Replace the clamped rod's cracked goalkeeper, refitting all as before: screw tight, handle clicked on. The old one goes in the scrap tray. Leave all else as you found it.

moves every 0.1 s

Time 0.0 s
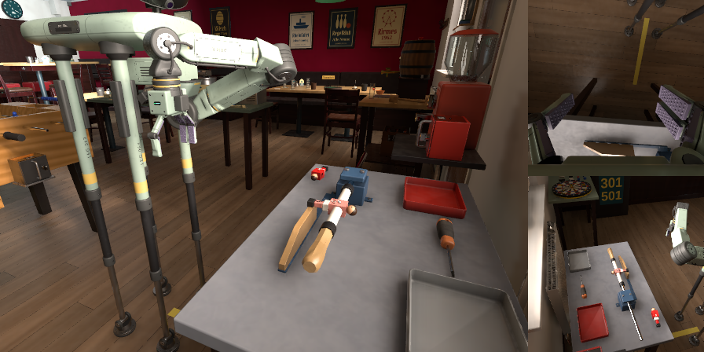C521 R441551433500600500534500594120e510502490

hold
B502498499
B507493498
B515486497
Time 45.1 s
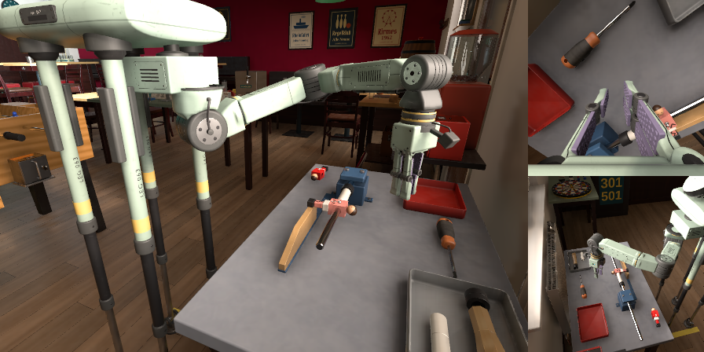C521 R577567402501600500408501461024e535515482

R479500502501553501500
R479499502500554501500
R479499502500554500500
R478499503500554500500
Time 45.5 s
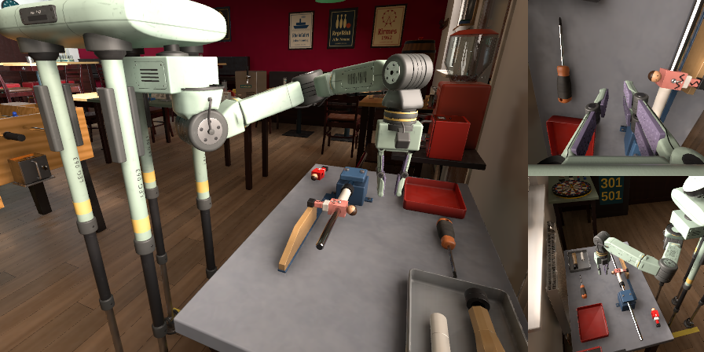C521 R568566403501600500408501538024e534519486

R478499503501555500500e496502508
R478500503501555501500e495497507
R478499502501555501500
R478499502500554501500e494497509
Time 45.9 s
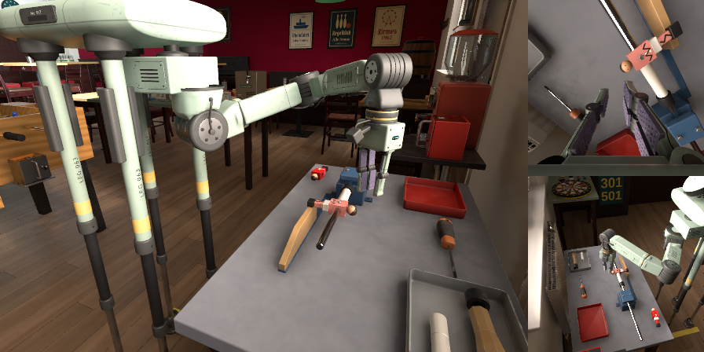C521 R559566404500600500463500593024e533520489

R478499503500554500500e494496508
R478499503500554500500e497504506
R479499502500554501500e496499505
R480500502501552501500e496497505
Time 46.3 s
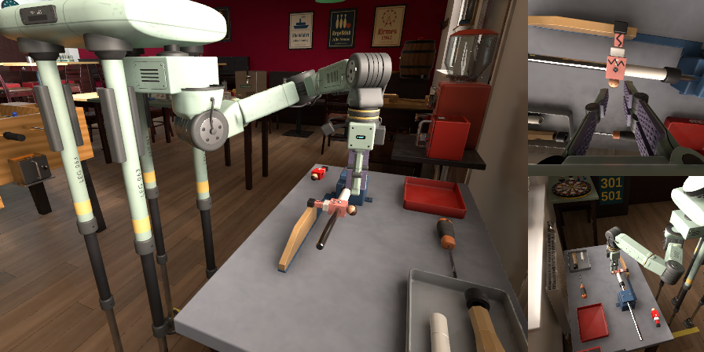C521 R550565406500600500541500591024e530519493

R481499503501547500500e498504505
R485500502500536500500
R491500501500525500500
R496500500500513501500
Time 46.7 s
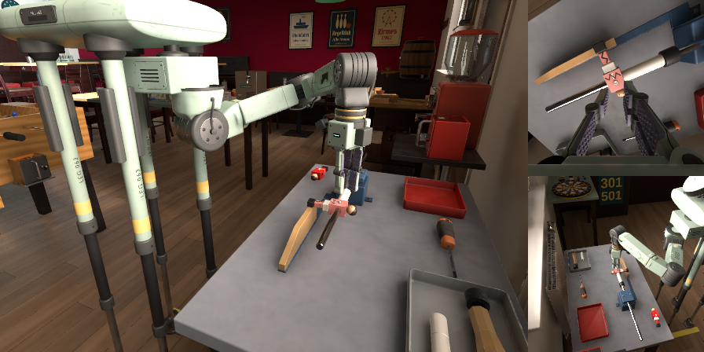C521 R544565406501600500578500562024e530522494

hold
R500500500500500500500
hold
R500501500500500500492
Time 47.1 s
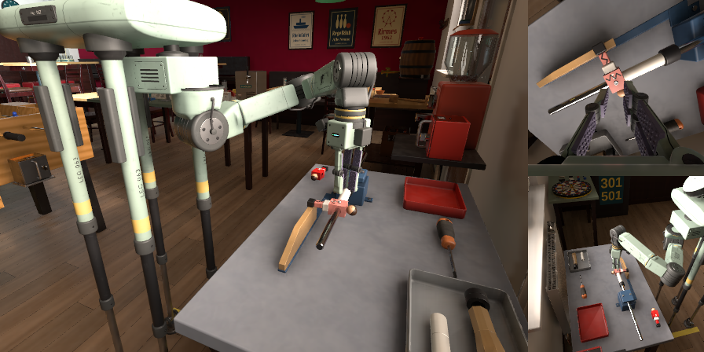C521 R544565406500600500579500562024e530522494

R500506500500504500500
R499512500500508500500
R499515500500509500500
R500515501501508500500
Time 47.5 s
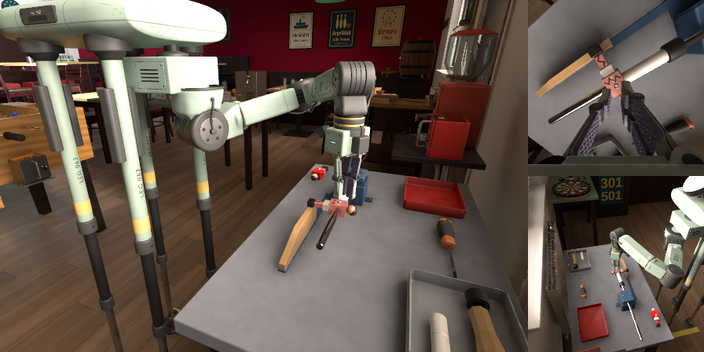C521 R544570406500600500585500553016e531525494

R500512501501506500500
R500508500
R500506500
R500505500
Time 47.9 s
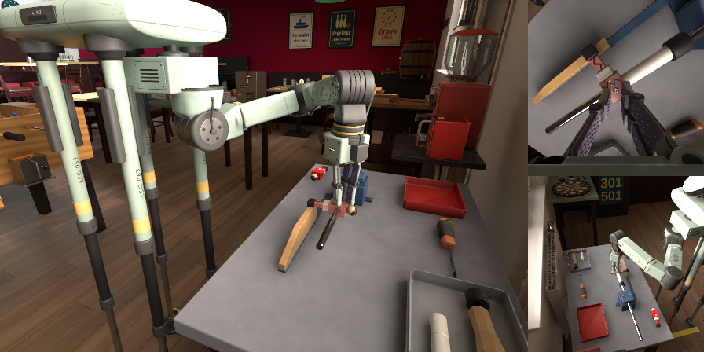C521 R544574406500600500587500549016e531527494

R500503500
R500502500
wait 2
R500501500500500500492
R500500500500496500500
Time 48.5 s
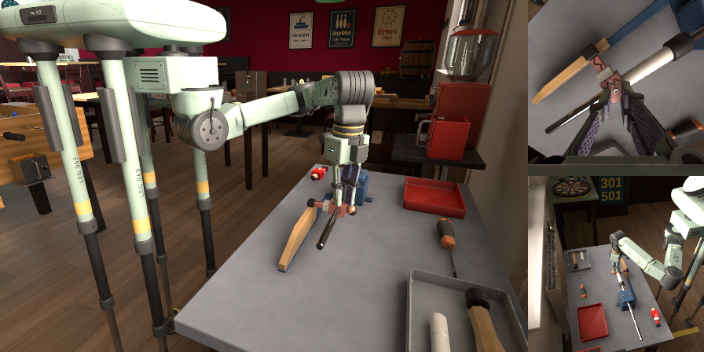C521 R544574406500600500587500550013e531528494

R501500501500475500500
R502500502500452500500
R502500503500440500500
R502500503500439500500
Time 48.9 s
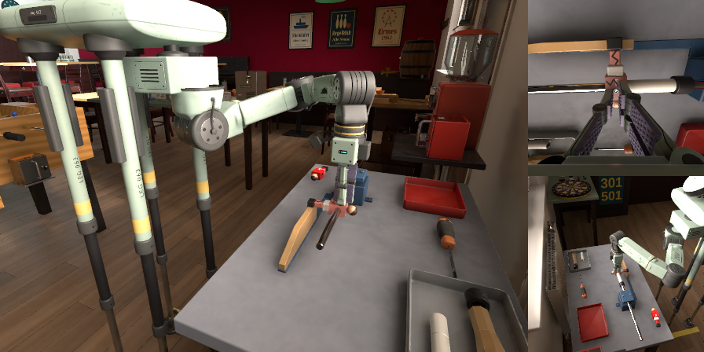C521 R544574407500600500535500594008e529523495

R501499504500439500497
R500499504500440499500
R499499503500439499500e490475502
R499500503500439500500
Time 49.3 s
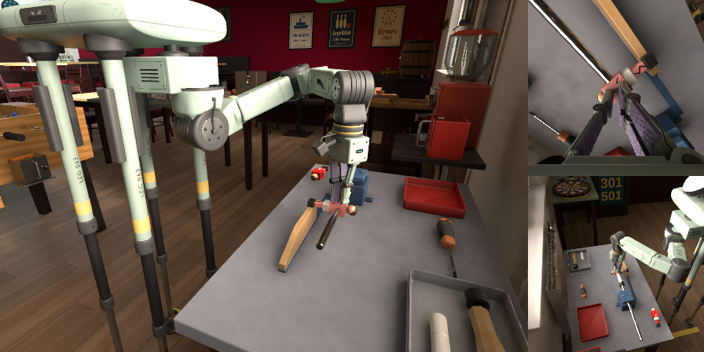C521 R544574409500600500449500586008e526515497

R498500503500438500500
R498500502500440500500e496493501
R497500502500440500500e498498501
R497500501500439500500e501504501
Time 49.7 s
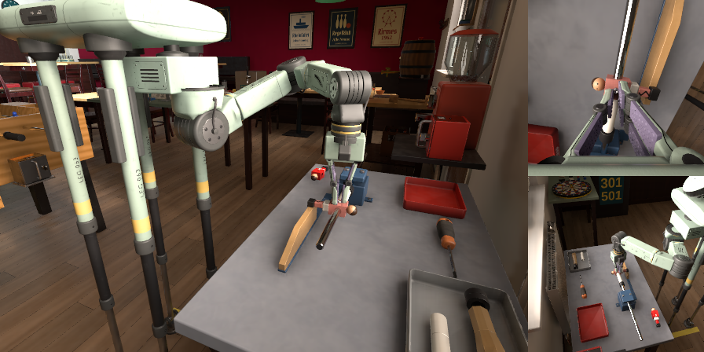C521 R543574409500600500401500515007e523510498

R497500500500438500500e500499499
R497500500500439500500e501502500
R497500499500439500500e500498499
R497500498500438500500e501501500
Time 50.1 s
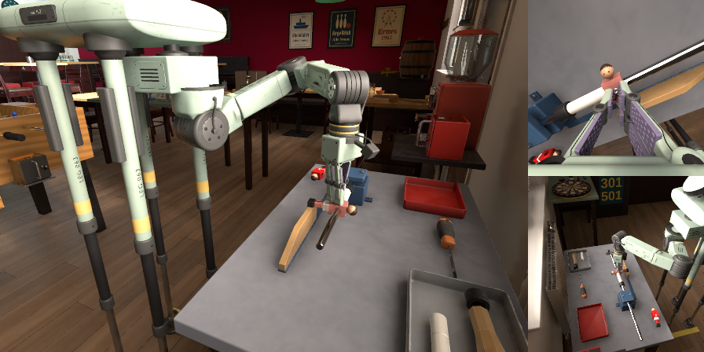C521 R542574409500600500427500432007e523510497

R498500498500440500500e500497498
R499500497500439500500e503502497
R499500497500439500500e502499497
R500500497500438500500e503503498
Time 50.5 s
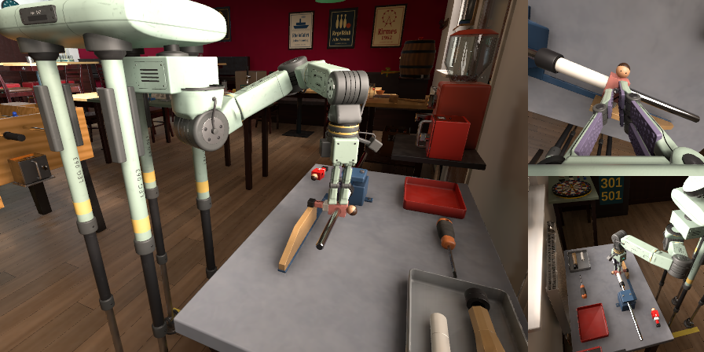C521 R541574408500600500508500400007e524510496

R501500497500438500500e501497497
R502500497500440500500e503502498
R502500498500439499500e501497497
R502500498500443499500
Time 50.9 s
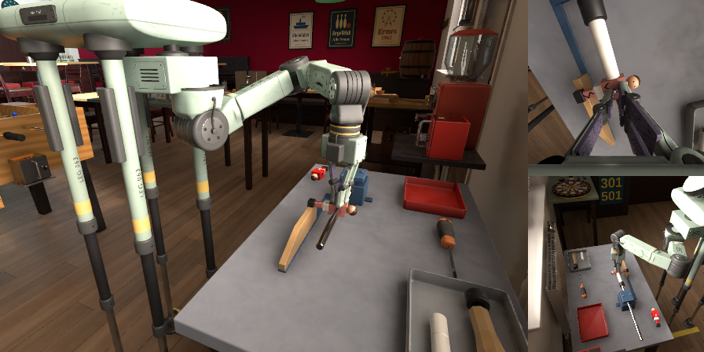C521 R542574406500600500582500443007e525510495

R502500499500462500500
hold
hold
hold
R500500500500500500508
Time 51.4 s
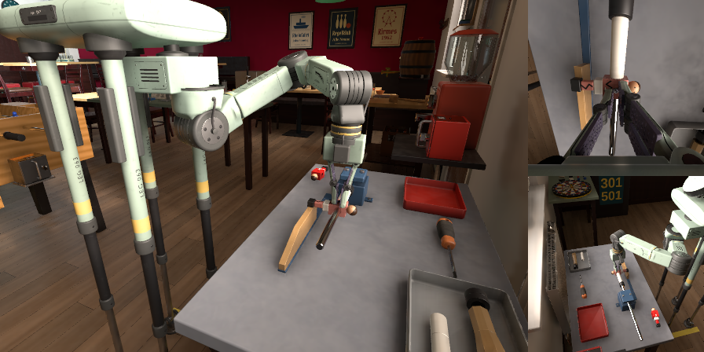C521 R542574406500600500593500462007e524506494

hold
hold
hold
R499500501500514500500
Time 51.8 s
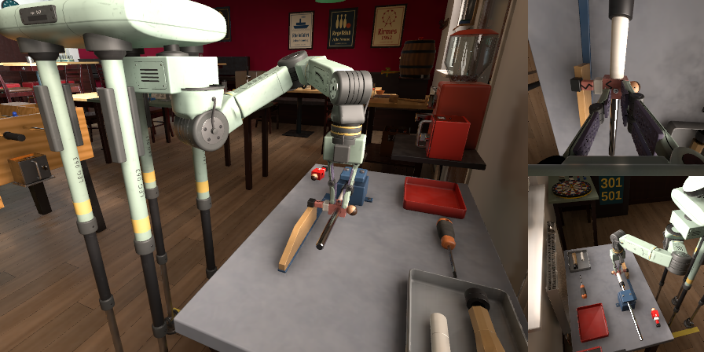C521 R542574406500600500593500462016e524506494

R498500501500537500500
R498500502500555500500
R498500502500560500500
R498500503500562500500e506525504
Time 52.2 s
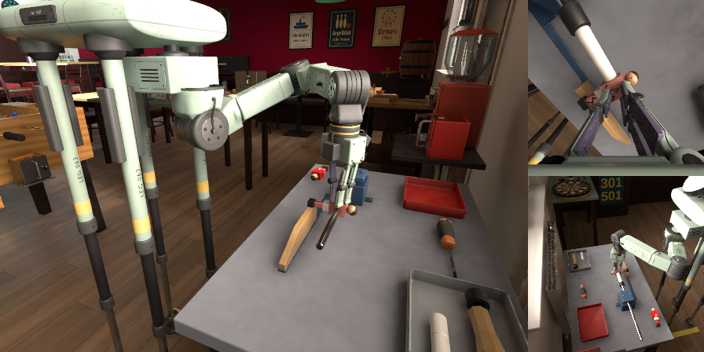C521 R541574407500600500547500412016e526513496

R499500503500560500500
R500500503500560500500
R501500503500561500500
R502500503501561500500
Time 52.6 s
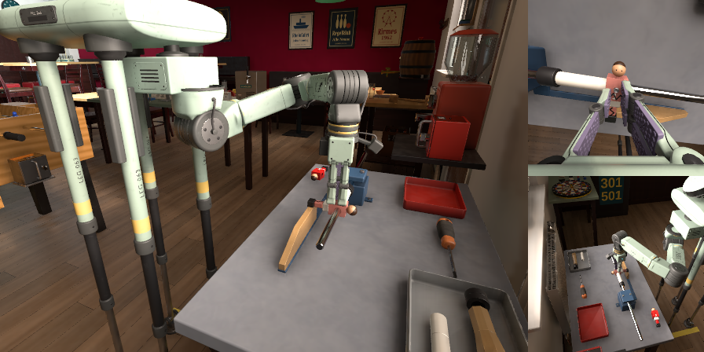C521 R541574408500600500461500408016e528523497

R503500503501561500500e502508500
R503500502500561500500e500502500
R502500502500560500500
R503500501500561500500e499498501
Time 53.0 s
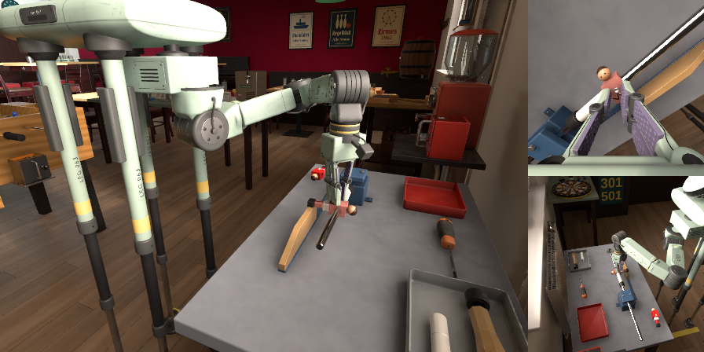C521 R542573410500600500404500473016e528526498

R504500499500561500500
R503500499500561500500e502503497
R502501498500561500500e500497499
R503500498500561500500
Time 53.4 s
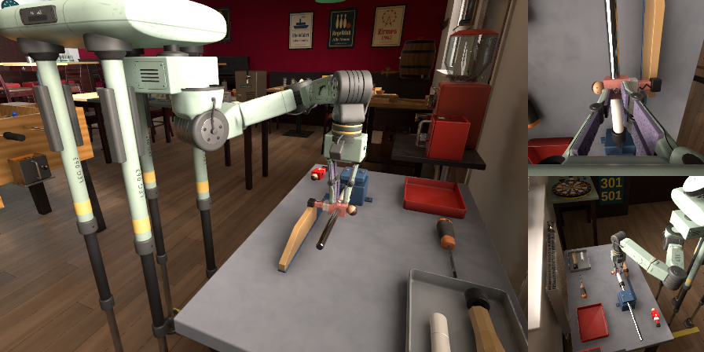C521 R544574409500600500419500558016e529526497

R502500498501561500500e502498497
R502500497500561500500e501496497
R501500497500561500500
R500500497500561500500e502499496
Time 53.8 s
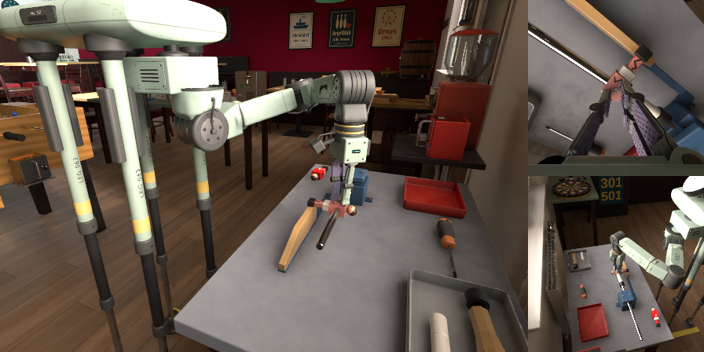C521 R544574408500600500493500600016e530526496

R499500497500562500500e501496497
R498500497500562500500
R498500497500562500500
R499500498500549500500
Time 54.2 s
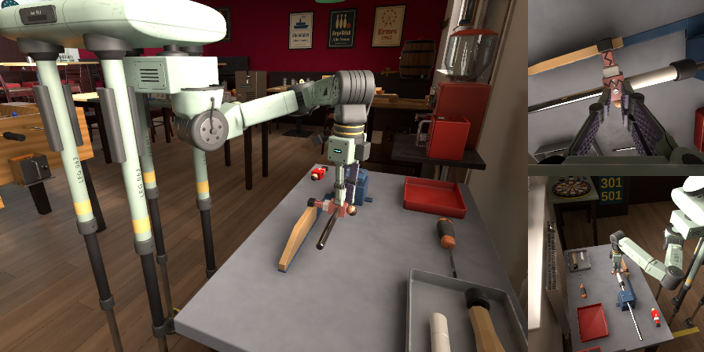C521 R544574407500600500574500567016e531528495

R499500499501525500500
R499500500500506500492
hold
hold
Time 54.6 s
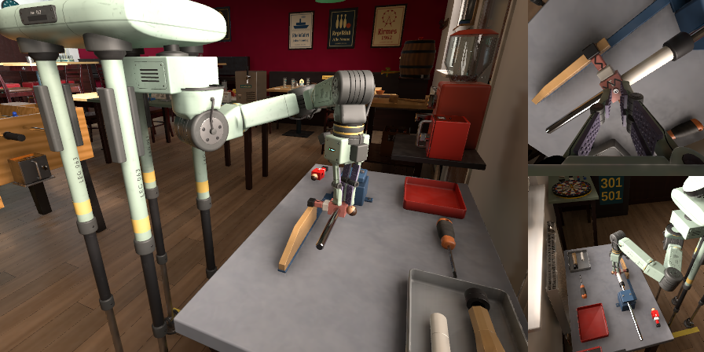C521 R544574406500600500587500549011e531530494

hold
hold
hold
R501500500500487500497
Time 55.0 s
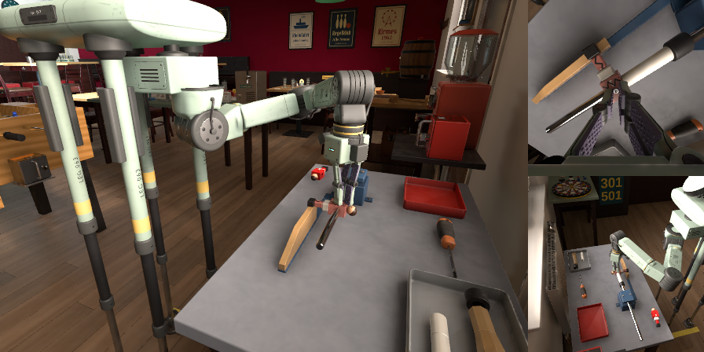C521 R544574406500600500586500551008e531530494

R502500501500463500500
R502500502500446500500
R502500503500440500500
R501500503500439500500
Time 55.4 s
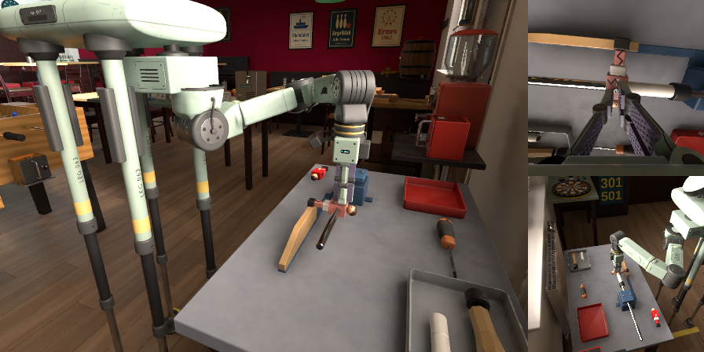C521 R544574407500600500524500597008e530525496

R501500504500439500500
R500500504500440500500
R499500504501439500500
R499500503501439500500
